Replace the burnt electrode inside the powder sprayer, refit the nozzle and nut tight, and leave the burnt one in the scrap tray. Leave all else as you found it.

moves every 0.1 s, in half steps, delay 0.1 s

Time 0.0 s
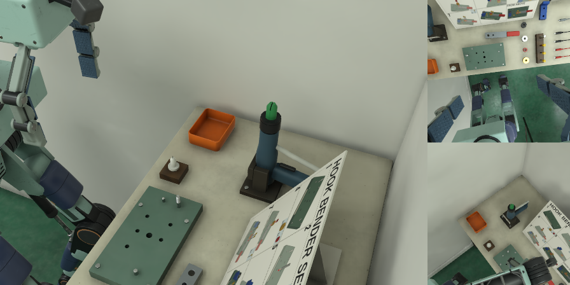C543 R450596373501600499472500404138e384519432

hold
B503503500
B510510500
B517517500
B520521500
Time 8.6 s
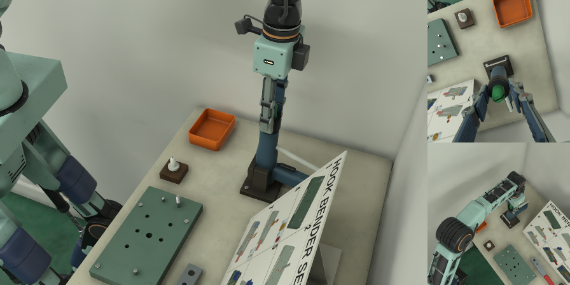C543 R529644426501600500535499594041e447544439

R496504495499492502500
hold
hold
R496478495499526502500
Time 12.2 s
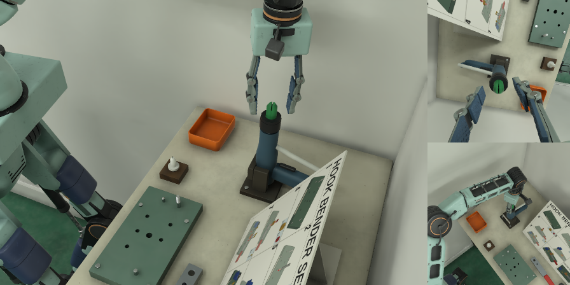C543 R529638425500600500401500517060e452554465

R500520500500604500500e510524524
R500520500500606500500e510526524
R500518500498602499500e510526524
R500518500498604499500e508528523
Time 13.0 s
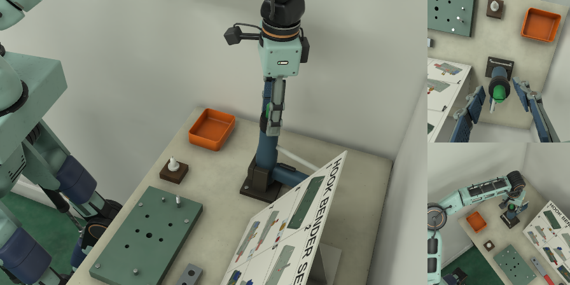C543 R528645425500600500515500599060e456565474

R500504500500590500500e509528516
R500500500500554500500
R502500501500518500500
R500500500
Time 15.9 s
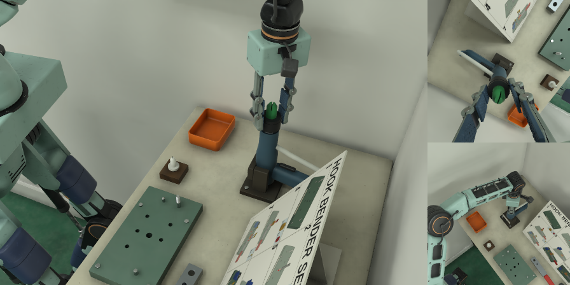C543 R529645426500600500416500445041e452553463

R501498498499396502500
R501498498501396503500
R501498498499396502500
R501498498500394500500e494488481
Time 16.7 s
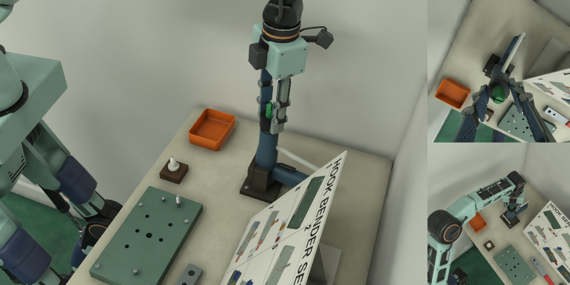C543 R529645426500600500555500416041e449547451

R500498500502396501500e496492478
R500498500502394501500
R500496500502396501500
R500496500501394503500
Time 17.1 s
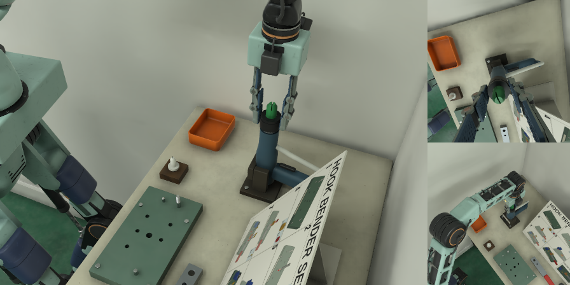C543 R529645426501600500598499479041e448545446

R500496500501394503500
R500496500501396503500e500500479
R500496500501396503500
R500496500501394503500
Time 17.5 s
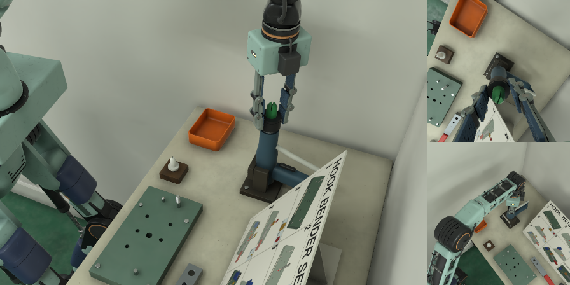C543 R529644426501600500584499554041e447544441

R500496500501396503500
R500496500499400502500
R500496500500428500500
R500496500500466500500
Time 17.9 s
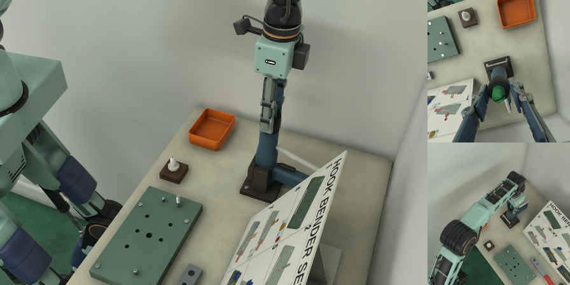C543 R529644426500600500531500595041e447544436

hold
hold
R500496500500500500512
hold
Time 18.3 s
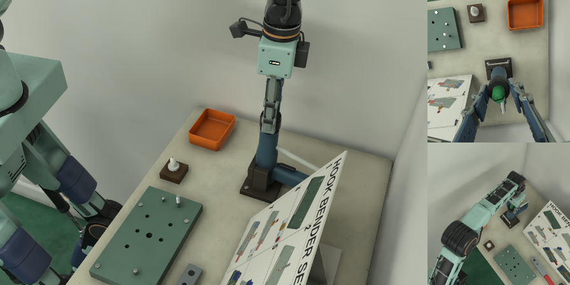C543 R529644426500600500527500596043e447544435

hold
hold
R499502502499506502500
R497502501500540500500
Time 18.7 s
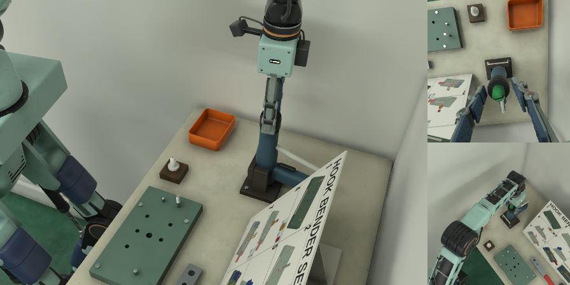C543 R529644426500600500528500596054e447544436

R500502500500576500500
R500500500498594499500
R500502500498600499500
R500500500498604499500
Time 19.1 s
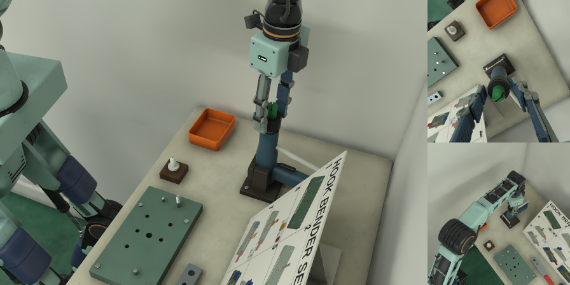C543 R529644426500600500580500560054e447544439

R500500500500606500500e506504528
R500500500500606500500
R500500500500604500500
R500500500498604499500
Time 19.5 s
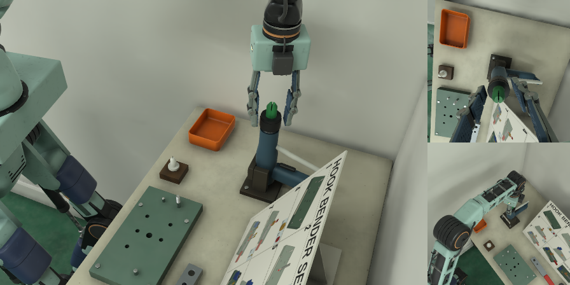C543 R529644426500600500599500485054e448545444

R500500500498604499500
R500500500500606500500e505510530
R498500499500604500500
R500500500500606500500
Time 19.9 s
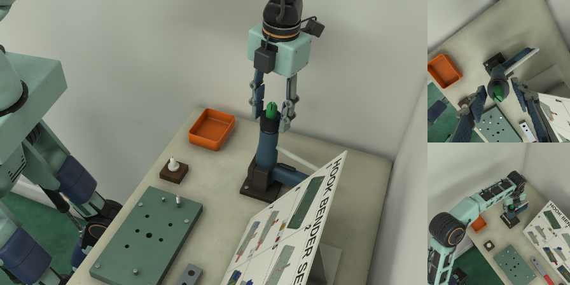C543 R529644426500600500560500420054e449546450

R500500500498606499500
R500500500498604499500
R500502500500604500500e507514529
R500500500500604500500
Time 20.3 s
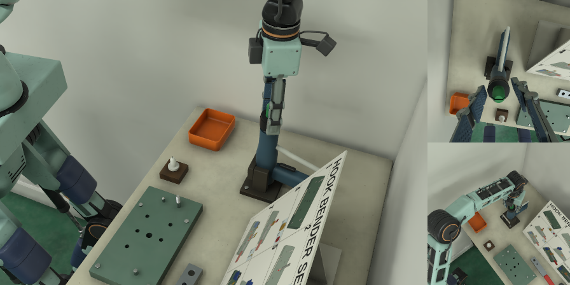C543 R529644425500600500485500401054e450549456

R500500500500604500500
R500500500500602500500
R500500500500602500500
R500500500498604499500e507518529
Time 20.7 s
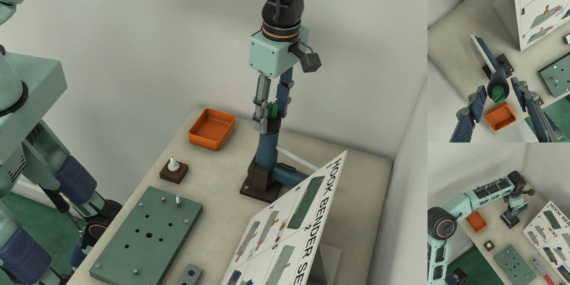C543 R529644425500600500420500440054e452551460

R500500500498604499500
R500502500500604500500
R500500500500604500500
R500500500500604500500e505520525
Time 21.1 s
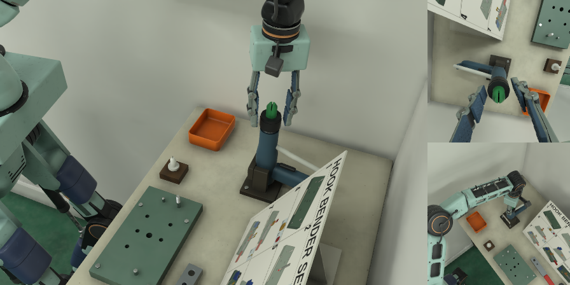C543 R529645425500600500401500515054e453555466

R499500502499604497500
R500502500498602499500
R500500500500602500500e509524521
R500500500500606500500
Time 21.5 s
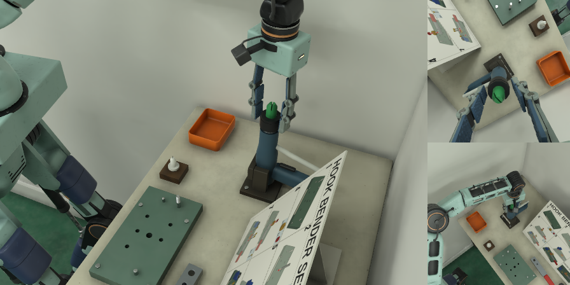C543 R528645425500600500440500580054e455560471

R502500501501604498500
R500500500501604498500
R498502499500604500500e508526518
R500502500500600500500
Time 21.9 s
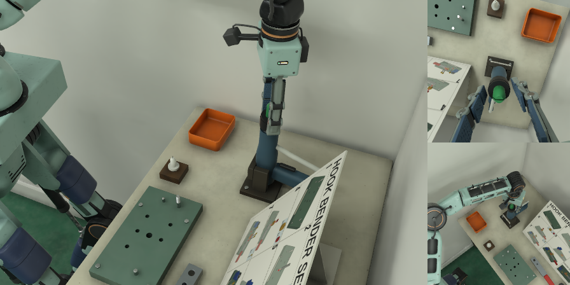C543 R528645425500600500514500599054e456565474

R502500501500588500500
R501500498500554500500
R500500500500520500500
hold
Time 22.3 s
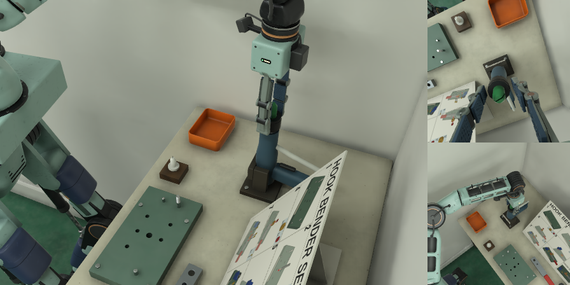C543 R528645425500600500554500584054e457567476

hold
R500500500500498500476
hold
hold
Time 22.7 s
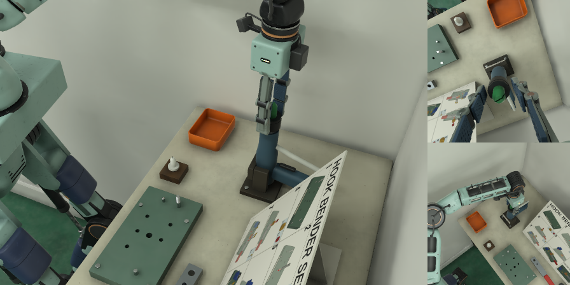C543 R528645425500600500553500585047e457567476

hold
hold
hold
R500500500500494500500
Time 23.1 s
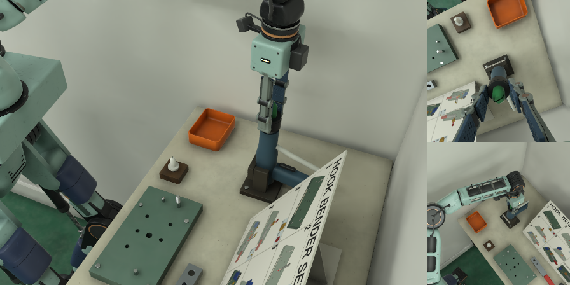C543 R528645425500600500553500585041e457567476

R500500500500462500500e499498497
R500500500500426500500
R501500498500402500500
R501500498499394502500
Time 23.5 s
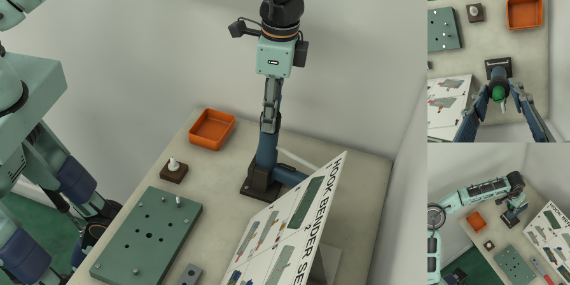C543 R528645425500600500509500600041e456564474

R500500500499390502500e494480486
R500500500500388500500
R500498500500390500500
R501498498500390500500e492478482
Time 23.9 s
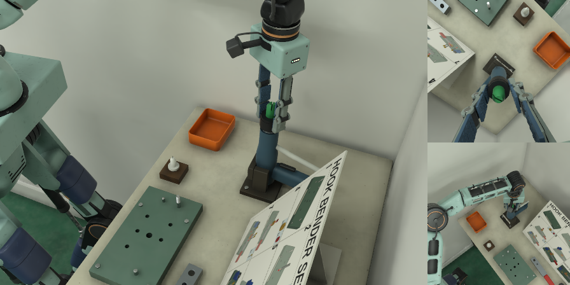C543 R528645425500600500433500575041e454559470

R500498500500388500500
R500498500500392500500
R500498500500392500500
R500498500502390501500e494482477
